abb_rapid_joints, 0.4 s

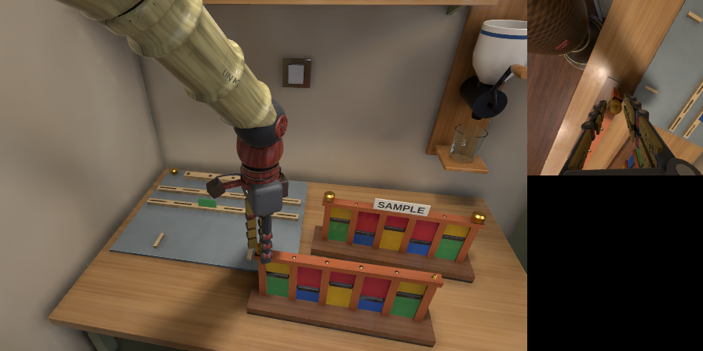R joints -11 -6 32 110 1 44 41, 455 84 997, -1 1 -100, 51 86 0, 36. Torso joints 213. Base. Camera 119 -228 1490, 61 55 -57, 66 -75 -2
MoveAbsJ [-10.7,-5.5,32.4,109.6,0.6,43.8,41.0], vmax, fine, tool0;
g_MoveTo 35.9;
Set_torso [212.7];
Set_base [0.0,0.0,0.0];

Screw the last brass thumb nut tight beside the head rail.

MoveAbsJ [-11.1,-5.2,32.4,109.2,-0.1,44.2,-10.5], vmax, fine, tool0;
Set_base [-0.1,0.0,0.0];
